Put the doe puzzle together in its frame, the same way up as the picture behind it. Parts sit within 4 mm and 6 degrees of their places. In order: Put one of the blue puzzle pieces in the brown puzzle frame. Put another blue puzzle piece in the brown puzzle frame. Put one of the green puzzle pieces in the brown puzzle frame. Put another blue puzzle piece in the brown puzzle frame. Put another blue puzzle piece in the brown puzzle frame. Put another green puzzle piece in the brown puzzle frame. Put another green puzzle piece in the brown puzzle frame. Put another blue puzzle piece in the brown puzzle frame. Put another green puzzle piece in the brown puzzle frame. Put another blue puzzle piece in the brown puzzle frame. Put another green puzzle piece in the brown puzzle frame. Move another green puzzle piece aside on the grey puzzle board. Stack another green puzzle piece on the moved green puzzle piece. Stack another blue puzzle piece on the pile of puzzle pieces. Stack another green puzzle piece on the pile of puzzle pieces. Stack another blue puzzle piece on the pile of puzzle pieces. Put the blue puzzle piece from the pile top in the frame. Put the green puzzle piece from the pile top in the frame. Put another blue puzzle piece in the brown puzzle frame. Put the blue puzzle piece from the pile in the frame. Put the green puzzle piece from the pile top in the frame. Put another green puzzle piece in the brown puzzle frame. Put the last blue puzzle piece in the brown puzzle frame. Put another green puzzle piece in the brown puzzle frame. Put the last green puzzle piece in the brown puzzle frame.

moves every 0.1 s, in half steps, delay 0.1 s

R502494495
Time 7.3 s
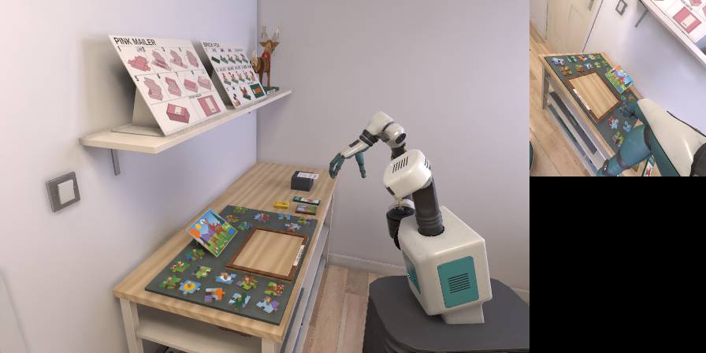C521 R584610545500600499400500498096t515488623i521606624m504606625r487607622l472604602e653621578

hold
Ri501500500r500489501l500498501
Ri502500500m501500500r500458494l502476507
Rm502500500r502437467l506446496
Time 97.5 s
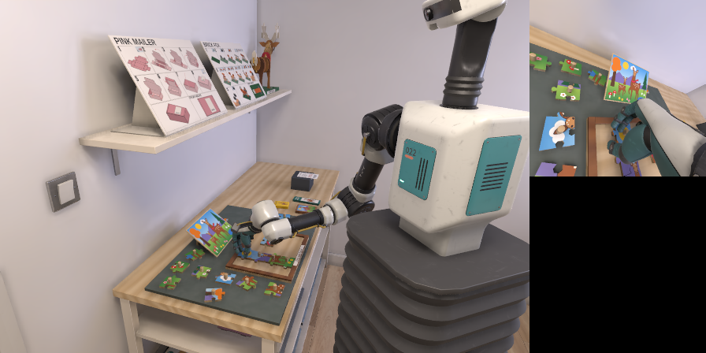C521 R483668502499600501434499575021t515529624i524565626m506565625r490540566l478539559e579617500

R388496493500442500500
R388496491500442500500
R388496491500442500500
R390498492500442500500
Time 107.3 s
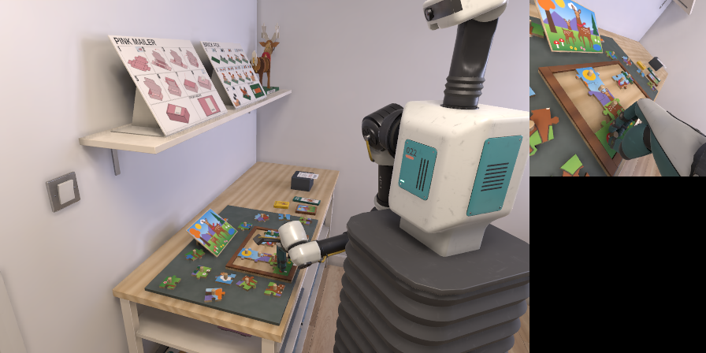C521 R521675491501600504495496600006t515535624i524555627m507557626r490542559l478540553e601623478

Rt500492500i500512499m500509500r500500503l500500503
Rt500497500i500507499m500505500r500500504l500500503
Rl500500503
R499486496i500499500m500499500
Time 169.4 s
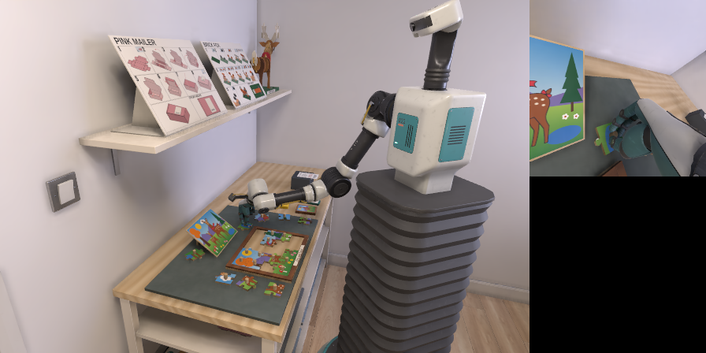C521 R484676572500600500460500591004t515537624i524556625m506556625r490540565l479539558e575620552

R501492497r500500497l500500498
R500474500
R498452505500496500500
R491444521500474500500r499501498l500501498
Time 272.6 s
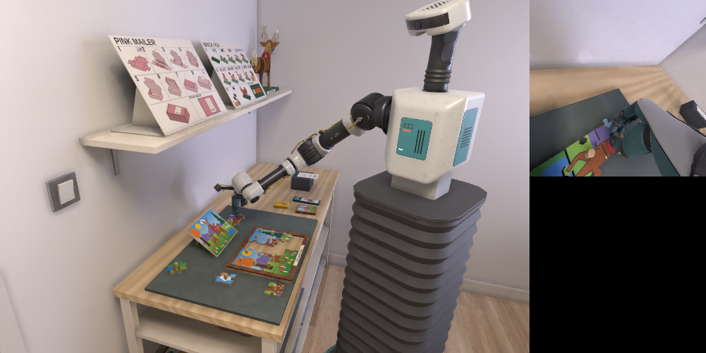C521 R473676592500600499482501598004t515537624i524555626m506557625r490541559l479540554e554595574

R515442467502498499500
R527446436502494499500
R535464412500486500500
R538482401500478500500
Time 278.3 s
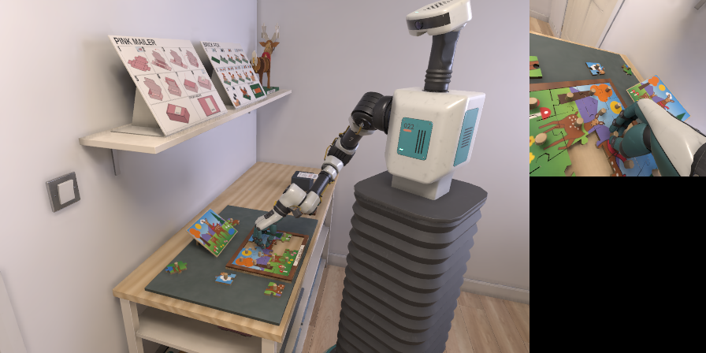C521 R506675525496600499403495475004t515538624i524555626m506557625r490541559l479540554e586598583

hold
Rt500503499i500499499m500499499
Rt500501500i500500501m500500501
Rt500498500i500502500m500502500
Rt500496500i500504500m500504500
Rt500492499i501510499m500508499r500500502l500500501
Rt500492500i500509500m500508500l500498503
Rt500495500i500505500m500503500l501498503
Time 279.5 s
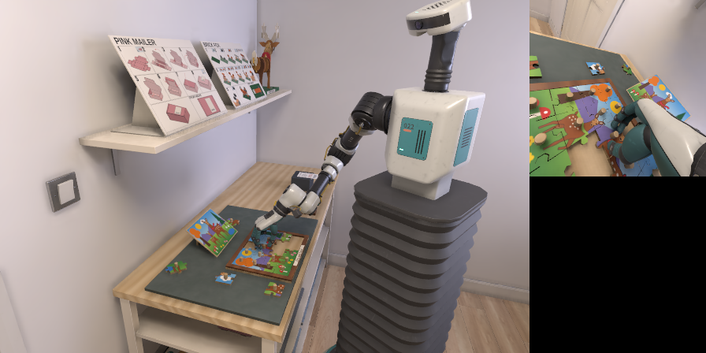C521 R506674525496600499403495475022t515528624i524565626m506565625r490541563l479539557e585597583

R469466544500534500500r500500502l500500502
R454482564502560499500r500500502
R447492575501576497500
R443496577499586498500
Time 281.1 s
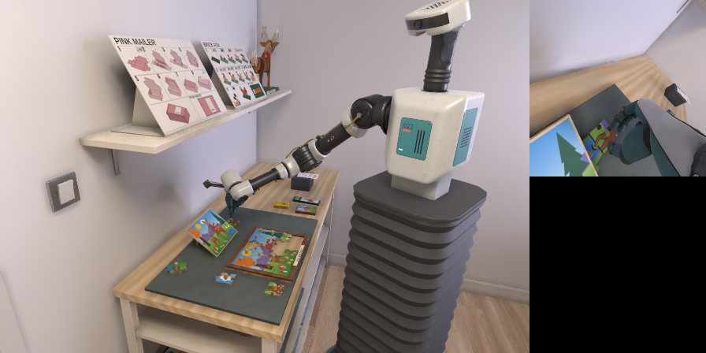C521 R469668578499600500503500600022t515528624i524565626m506565625r490541566l479539560e547600563

hold
R503500497
hold
hold
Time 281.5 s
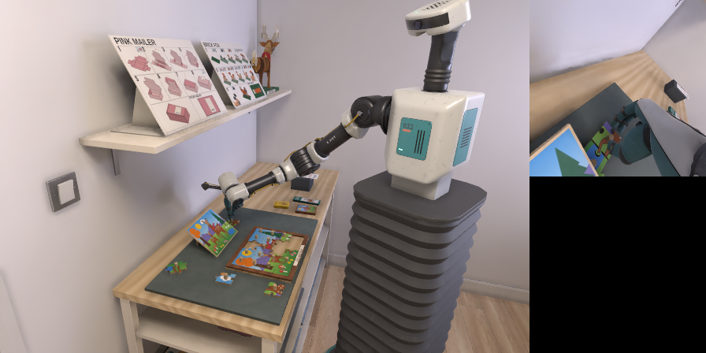C521 R468672580500600500508500600022t515528624i524565626m506565625r490541566l479539560e545601559

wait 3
R502496499
R504494500
hold
hold
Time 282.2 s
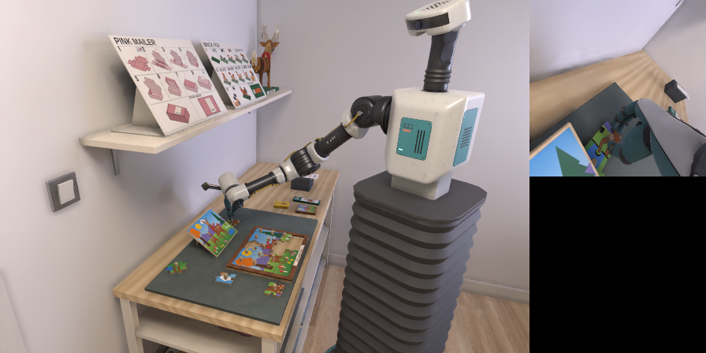C521 R468672580500600500508500600022t515528624i524565626m506565625r490541566l479539560e545602560

hold
R504508499t500505500i500494500m500496500
R506518498
R506522498i500494500m500496500
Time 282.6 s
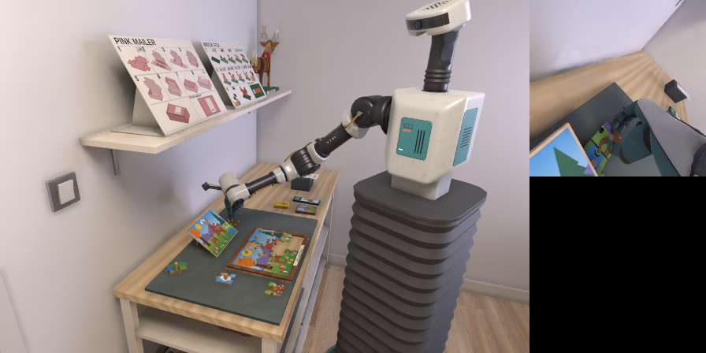C521 R468673580500600500508500600017t515530624i524562626m506563625r490541566l479539560e546602560

R502514499t500504500i500494500m500496500
R502508499t500504500i500494500m500496500
Rt500504500i499494499m500495500
R502498499t500501500i499498499m500495500
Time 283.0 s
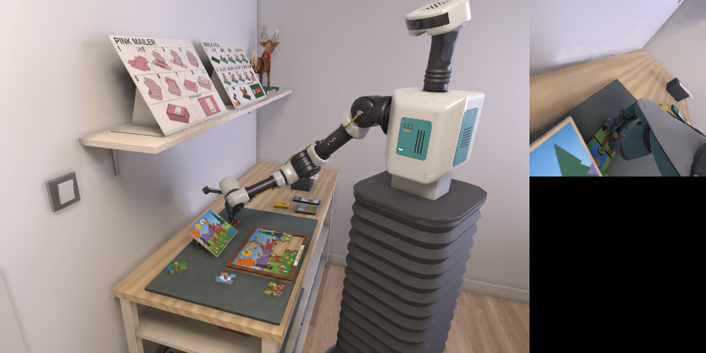C521 R469677580500600500508500600007t515535624i524555626m506558625r490541566l479539560e545604557

Rt500499500m500495500
Rt501505498i499497499m500500499
Rt501508498r500500498l501501498
Rt501507498r500500497l501500497
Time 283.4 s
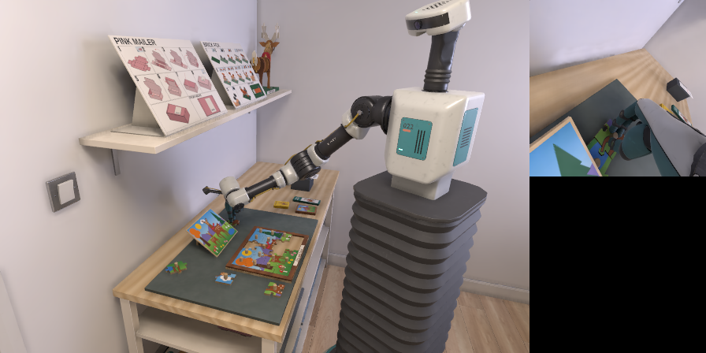C521 R469677580500600500508500600005t515535624i524554625m506556625r490541566l479539560e545604556

Rt500505499m500499500
Rm500498499r500500497l500500498
R503494501l500501498
R505494509
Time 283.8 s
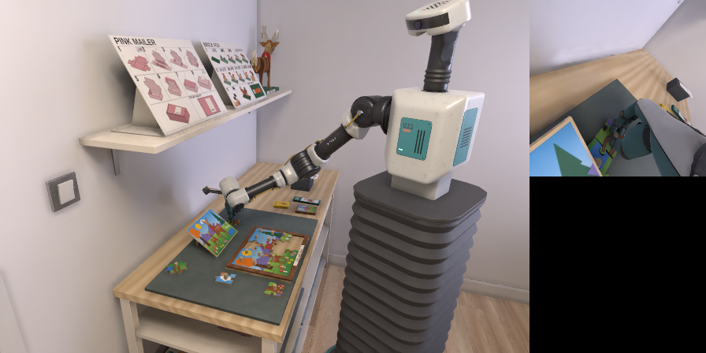C521 R469677580500600500508500600005t514536624i524554626m506557625r490541562l479539556e545604556

R510494520
R513496529
R513496536
R514496537
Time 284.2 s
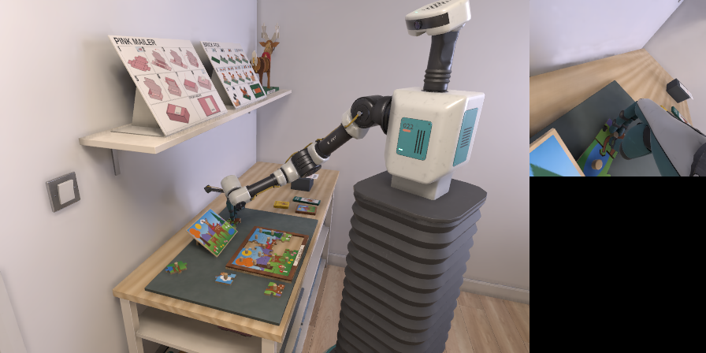C521 R470677585500600500508500600005t514536624i524554626m506557625r490541561l479540555e546602559

R513494536
R512496527
R510494520r500501499l500500499
hold
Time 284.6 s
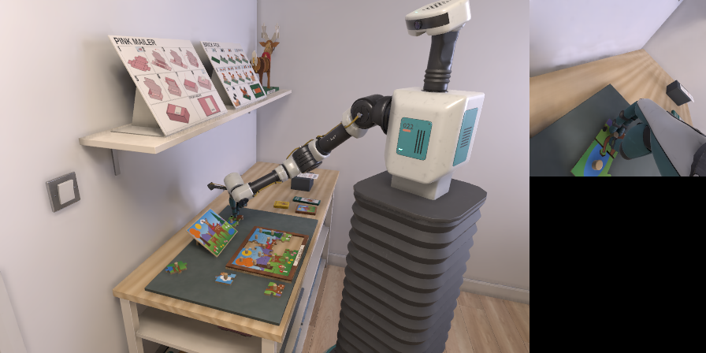C521 R472677592500600500508500600005t514536624i524554626m506557625r490541561l479540555e548600564

R503492501t501505498
R500474496
R505452490502498499500m500498499r500500499
R517444472502488499500
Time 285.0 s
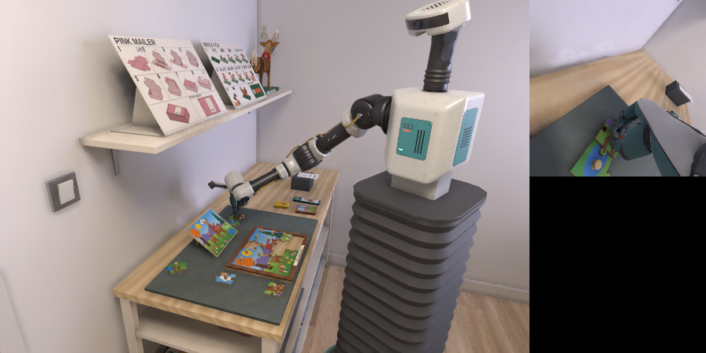C521 R472674592499600500508500600005t514536624i524554626m506557625r490542560l478540554e548598566

R531450452500476500500t502506499i500496499l500501499
R545464432500462500500
R554480416499448498500
R561494407499438498500
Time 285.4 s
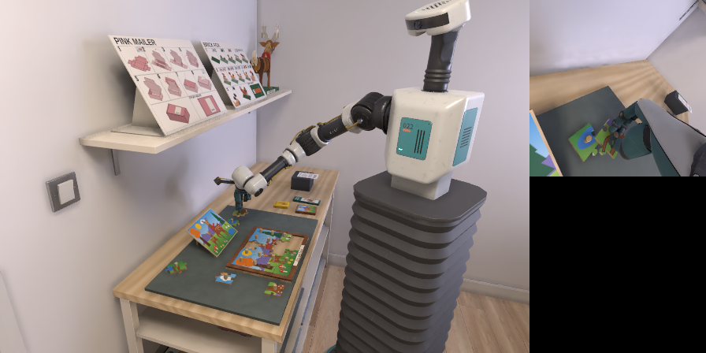C521 R479666582499600501489499599004t515536624i524554626m507557625r490541559l478541554e552586580

R562498402497434499500
R562500402497432499500
R560498403499434498500
R560498403499434498500
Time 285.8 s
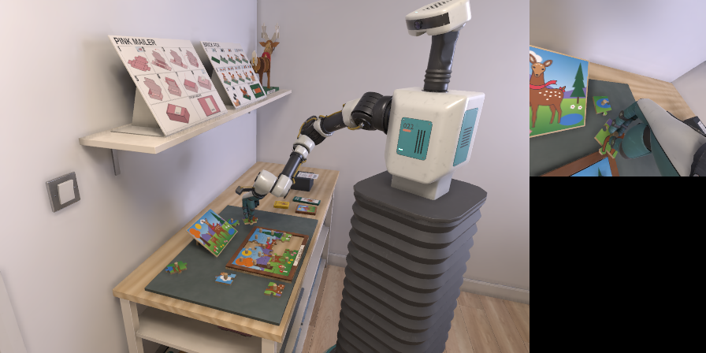C521 R491666564500600500447500585004t515537624i525553626m507557625r490541559l478541554e557576588

R560498403500434500500
R560500405498434501500
R560500403498434501500
R560498403500434500500
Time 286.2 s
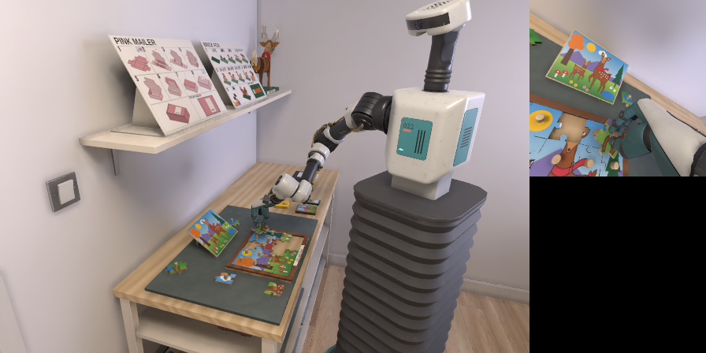C521 R503666545500600500415500553004t515537624i525553626m507557625r490541559l478541554e571585589

R558498404500436500500
R556500409499440498500
R552506416499450498500
R538516437500466500500
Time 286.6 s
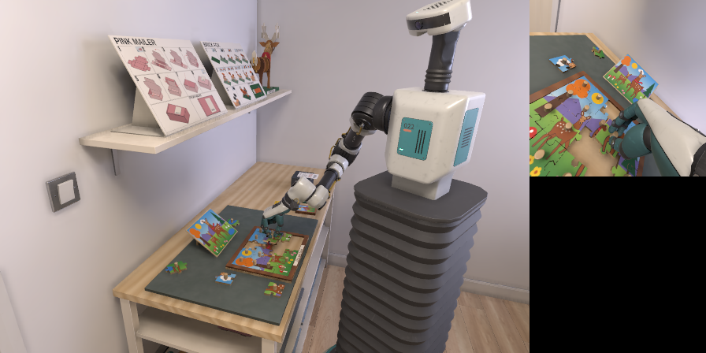C521 R513666529500600500402500518004t515537624i525553626m507557625r490541559l478541554e590598583

R520530463500484500500
R508530486
R501520497
R499508498
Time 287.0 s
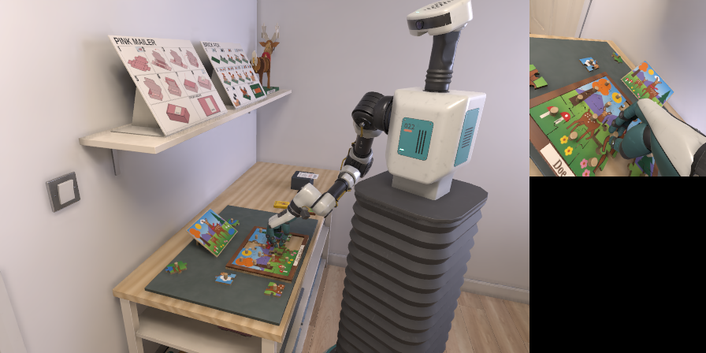C521 R518671521500600500400500503004t515537624i525553626m507557625r490541559l478541554e602607573

R499502498
hold
hold
hold
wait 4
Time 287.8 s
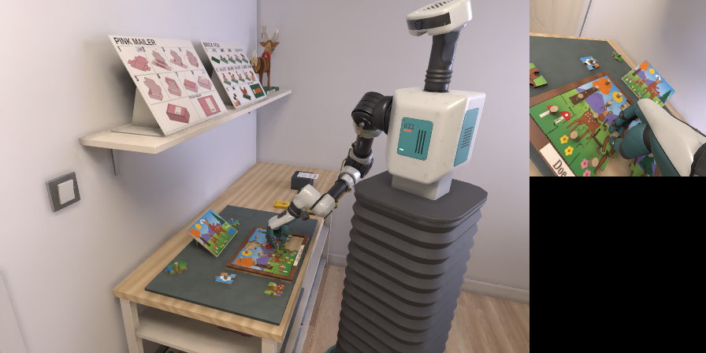C521 R518672521500600500400500503004t515537624i525553626m507557625r490541559l478541554e602607572

R499498496
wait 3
R499500498498500501500
R501502497495502504500
R501504497491504505500
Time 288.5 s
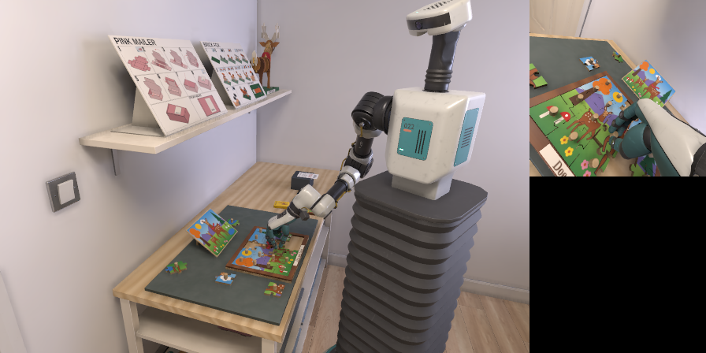C521 R518672521500600499400500503004t515537624i525553626m507557625r490541559l478541554e602607572

R501504497
R501504497
R499504498
hold
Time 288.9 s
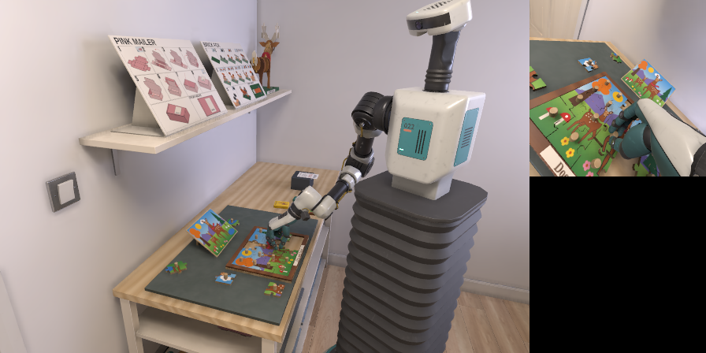C521 R518673521498600496400498505004t515537624i525553626m507557625r490541559l478541554e603607573

R500500496
hold
R503498497
R502498499
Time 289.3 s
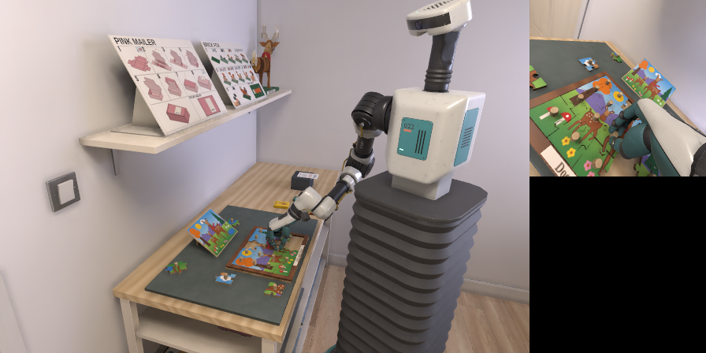C521 R518674520498600496400498505004t515537624i525553626m507557625r490541559l478541554e603607572

R500498500
R496498500
R497498497
R498498494
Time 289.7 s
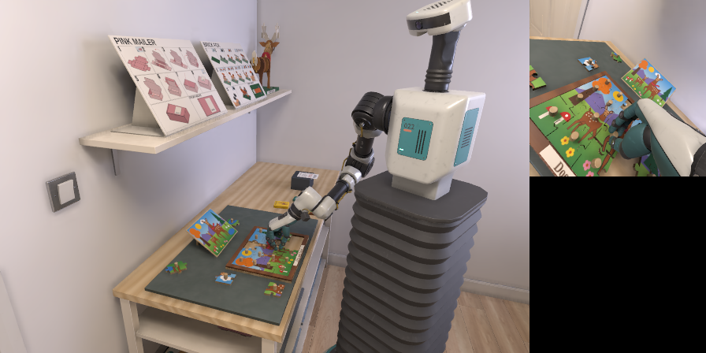C521 R518674521498600496400498504004t515537624i525553626m507557625r490541559l478541554e603607573

R502498495
R503498497
R501502497
R499504498500502500500
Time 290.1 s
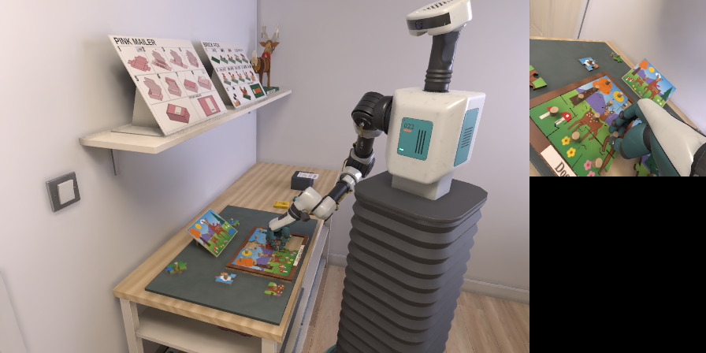C521 R518674520498600496400498505004t515537624i525553626m507557625r490541559l478541554e603607572

R497506499
hold
R499502498
hold
hold
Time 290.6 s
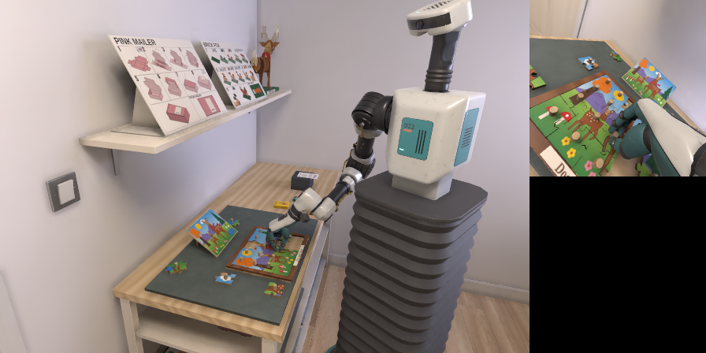C521 R518675520497600496400498505003t515536624i524553626m507557625r490541559l478541554e603608572

Rt501505499
Rt500502500i499499500m500499500
Rt500499500i500501500m500501500
Rt500498500i500503500m500503500
Rt500496500i500505500m500505500
Rt500492499i502513500m500509500r500500502l500500502
Rt500494500i500510500m500505501r500498503
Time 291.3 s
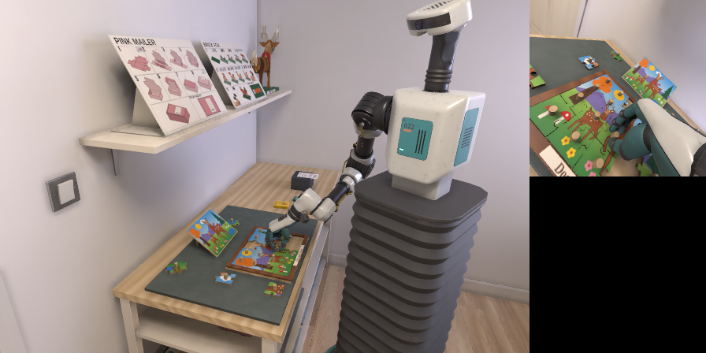C521 R518675521498600496400498505010t515533625i524557626m507560624r490541559l478541554e604608571

Ri499506500r500498503l500500503
Rr500499503
R500484496t500501500
R500462494r500500502l500500501
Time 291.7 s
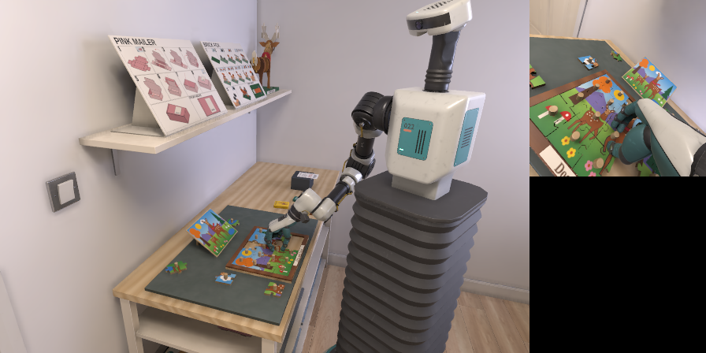C521 R518675521498600496400498505022t515528625i524565626m507565625r490540563l478541557e604608571

R498454477500484500500r500500502l500500501
R497464452500460500500l501498503
R494482434502434499500
R494492427502418499500l500499501
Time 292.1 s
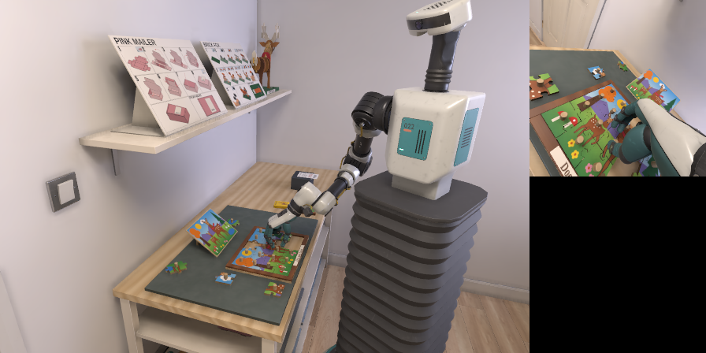C521 R518668515498600495401498489021t515529624i524565626m507564625r490540565l478540559e601606574

R494496432502414499500l501500500
R494498434502416499500
R495498436503418501500
R496498437503418501500
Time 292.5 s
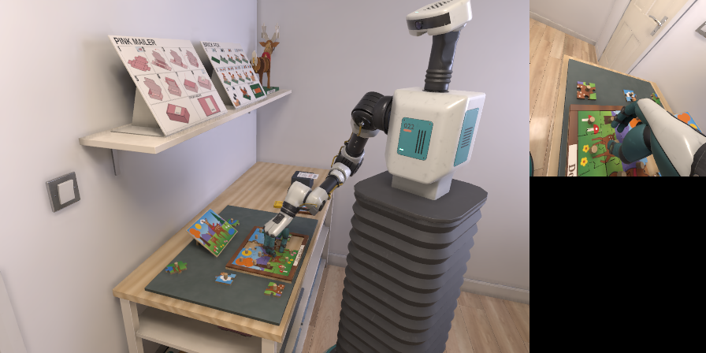C521 R516668502501600497423499437021t515529624i524565626m507564625r490540566l479539559e592606575

R497498439503420501500
R494498438502420499500
R495498436502416499500
R494498434502414499500
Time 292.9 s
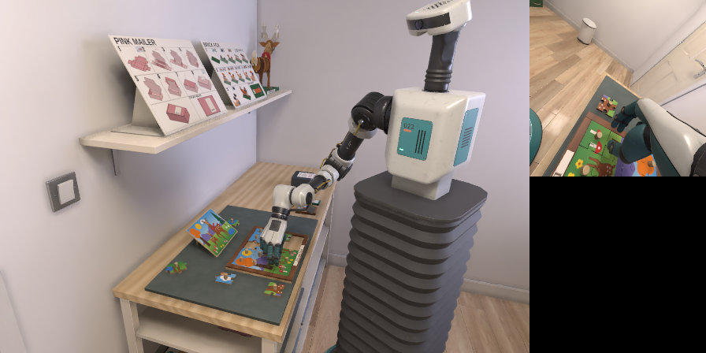C521 R516668490501600499467500406021t515529624i524565626m507564625r490540566l479539559e580609570

R496498431500410500500
R496496431500410500500
R494498434500418500500
R496500437500432500500
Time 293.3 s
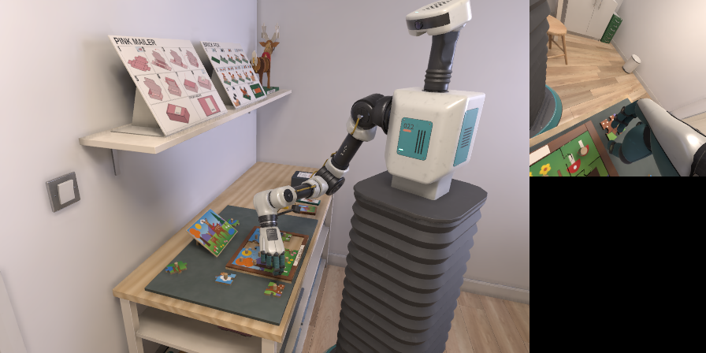C521 R515668478500600500526500403021t515529624i524565626m507564625r490540566l479539559e569618552

R499510451500454500500
R500520470500478500500
R500522489
hold
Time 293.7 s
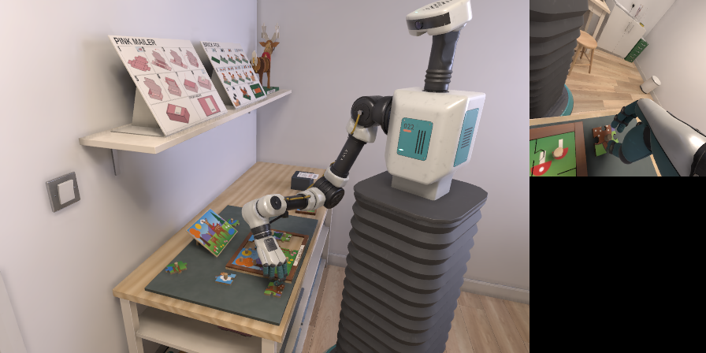C521 R514671469500600500551500414021t515529624i524565626m507564625r490540566l479539559e564622533

hold
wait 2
R501498497
Rt500501500i500498500m500498500
R501504497t500505500i500494500m500495500
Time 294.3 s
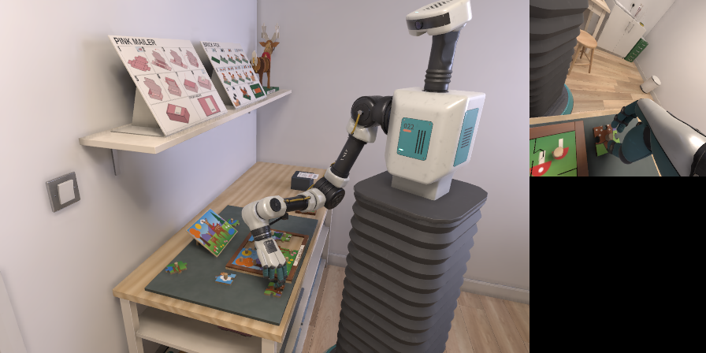C521 R514672469500600500551500414021t515529624i524565626m507564625r490540566l479539559e564623532

R499514498m500495500
R499520498t500505500i500494500m500494500
R502518499t500505500i500494500m500494500
R502512499t500504500i500494500m500494500
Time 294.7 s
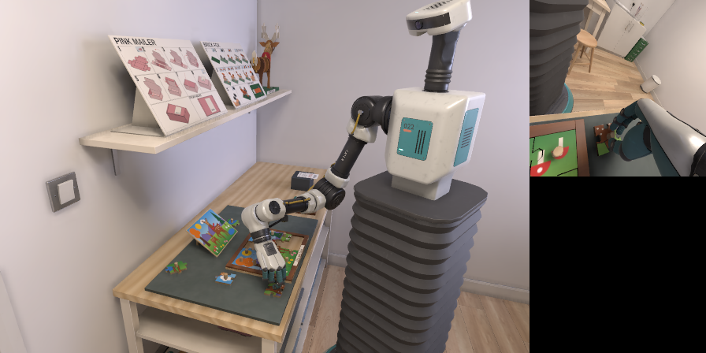C521 R513675469500600500551500414010t515534624i524559626m507559626r490540566l479539559e565623531

Ri500493500m500494500
R502502499t500503499i499497499m500499499
Rt501507498i499497498m499498498r500501498l500500498
R502500499r500500497
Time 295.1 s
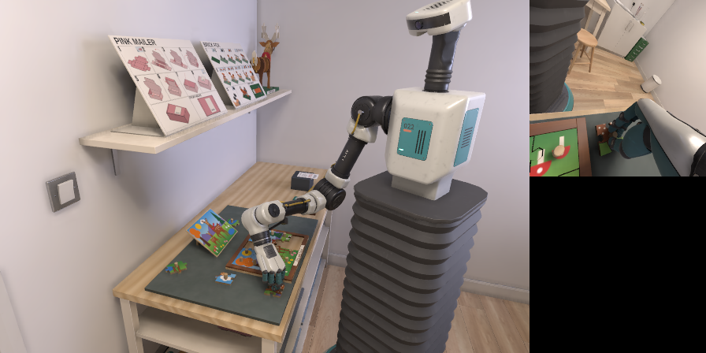C521 R514676469500600500551500414005t515535625i524555627m507554626r490540566l479539559e565623530

Rm500499499l500500497
Ri499497498r500500497
Rt501505498l500500498
R502482499
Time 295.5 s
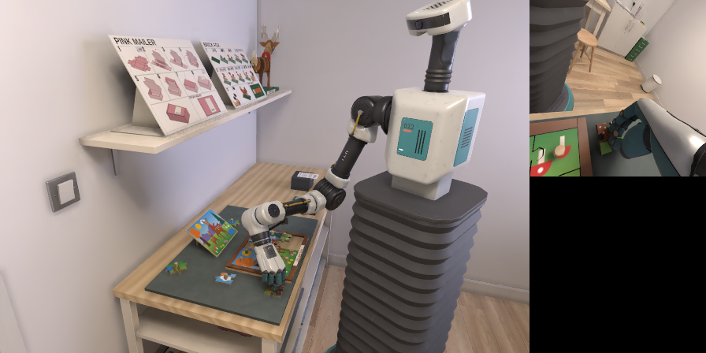C521 R514677469500600500551500414004t515537624i524556626m506555625r490540562l479539556e565623530

R501456504i499495498m500498499r500501498l500501498
R504442522500518500500
R506446545500544500500
R512466560500570500500
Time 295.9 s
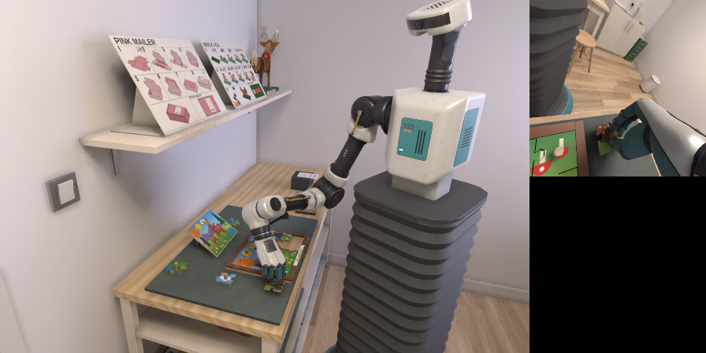C521 R514672470500600500550500414004t515537624i524556626m506555625r491540560l479540555e564622535

R511482564500586500500
R512492562500594500500
R512496560498596501500i499496499r499501499
R510498556498596501500
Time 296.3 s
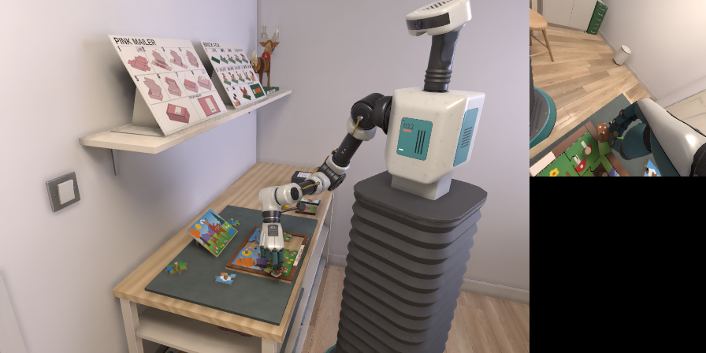C521 R515666483500600501495501400004t515536624i524555625m506555625r491541560l479540554e572614560

R509498559500596500500
R507498559500596500500
R506500562501596502500
R508500561503598501500
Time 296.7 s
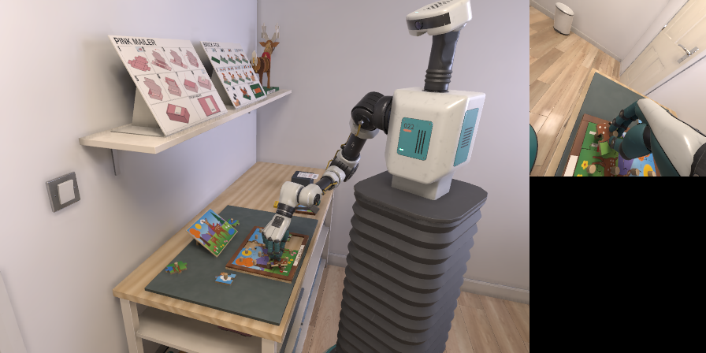C521 R517665495501600499436500423004t515536624i524556626m507555625r490542559l479540554e588610570

R508500561503598501500
R508500561502598499500
R507502564502598499500
R507502564502600499500
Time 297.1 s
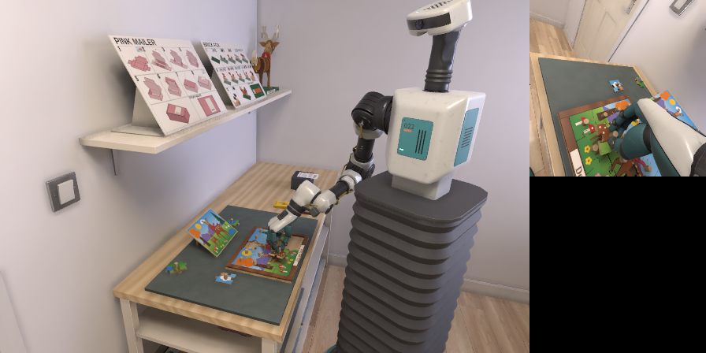C521 R519665506500600499405499470004t515536624i524556626m507555625r490542559l478540554e603612566

R507502564504600500500
R508500561504600499500
R508500561504600499500
R508500561502594499500
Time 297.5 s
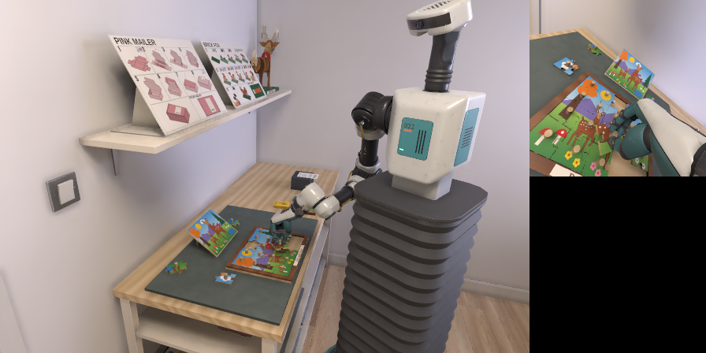C521 R520666518500600499406500535004t515536624i524556626m507555625r490542559l478540554e607616559

R509504563502584499500
R508514550501560497500
R506530532503532497500
R502532512
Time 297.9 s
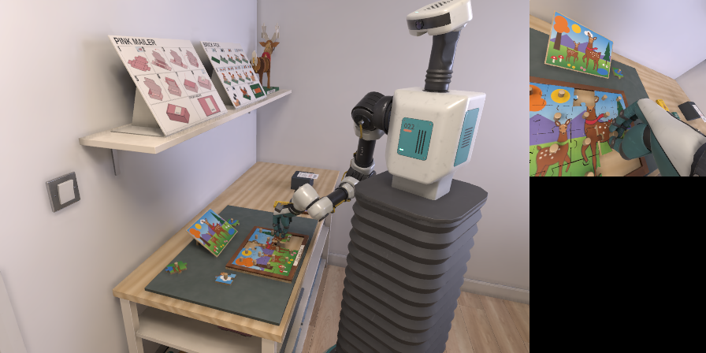C521 R522667532499600499445501584004t515536624i524556626m507555625r490542559l478540554e600616560

R503522501
hold
hold
R499498498
